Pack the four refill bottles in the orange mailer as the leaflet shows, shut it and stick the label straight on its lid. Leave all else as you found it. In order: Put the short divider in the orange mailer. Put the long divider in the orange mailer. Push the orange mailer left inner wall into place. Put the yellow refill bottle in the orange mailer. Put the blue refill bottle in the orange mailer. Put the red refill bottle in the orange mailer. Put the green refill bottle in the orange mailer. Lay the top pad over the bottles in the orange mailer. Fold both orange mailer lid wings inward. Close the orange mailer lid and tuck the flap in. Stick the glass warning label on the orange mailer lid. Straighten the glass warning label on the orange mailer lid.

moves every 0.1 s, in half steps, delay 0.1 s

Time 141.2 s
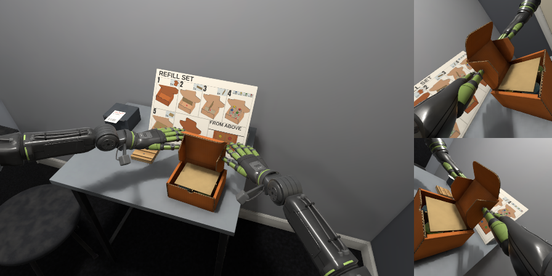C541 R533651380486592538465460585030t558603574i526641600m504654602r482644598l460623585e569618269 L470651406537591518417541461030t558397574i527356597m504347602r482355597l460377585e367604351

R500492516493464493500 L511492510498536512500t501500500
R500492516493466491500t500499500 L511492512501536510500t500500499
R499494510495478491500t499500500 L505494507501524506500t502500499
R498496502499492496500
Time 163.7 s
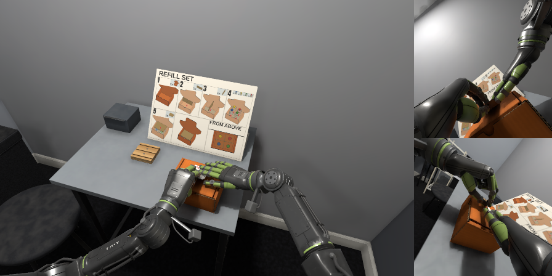C541 R520666375478596518423471557031t556604574i527645595m504654601r483645597l460623585e562623281 L496649377531556577474583450000t515459624i524447625m506448625r490457556l478458551e407674308

R498518498i500497503
Lt501491497i498506498m500505498
Lt501495499i499503499m500503499
Ri501497504m499498502 Lt500499500i501500500m499500500
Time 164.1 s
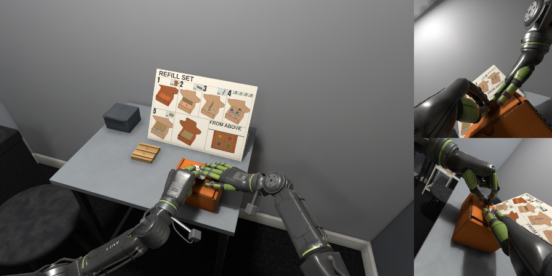C541 R519667375476595520423469556032t556604574i527646593m505656600r483646597l460623585e562625281 L496649377531556577474583450000t515459624i524447625m506448625r490457556l478458551e407674308

Ri501497505m499497502 Lt500502500i501497500m500498500
Ri500496505m499497502 Lt500504500i500495500m500495500
Ri500494507m499498501r499499501 Lt500506500i500493500m500492500r500501502l500501501
Ri500493508m499496502 Lt500506499i500496500r500500504l501502505
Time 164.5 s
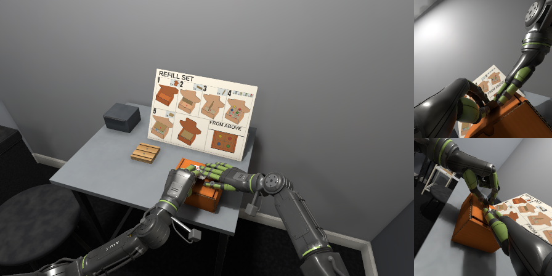C541 R519667375476595520424469556032t556604574i527646593m505656600r483646597l460623585e562625281 L496649377531556577474583450001t515462625i524445625m506446626r490457556l478458551e407674308

Rm499498500 Lt500505499r500501504l500501504
Ri500493508r500498501 Lt499503499r500503504l501502504
R501510496m499496503r500498502 L498496498492500503500i500499501r500503504l500501504e505494511
Ri500492509m499497503 L498496498479500507500r500500503l501501504e510484530
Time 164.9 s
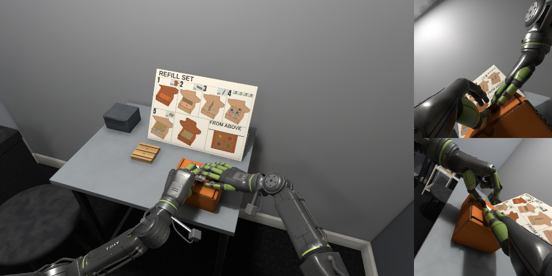C541 R519667375476595520423469556032t556604574i527646594m504655598r482646596l460623585e562625281 L496649378531556577474583450014t516469624i524440625m506440626r490458560l478460555e407674308

Rr500499502 L498494498468500512500t499499500r500499503e516472545
Ri499492509m500497503r500498503 L499496496464500513500t499498500r500500502e519466551
Ri499492509m500497504 L499494494464500513500t499498500r500500502l500500501e520462549
L497494492466500514500t499498500e520462547
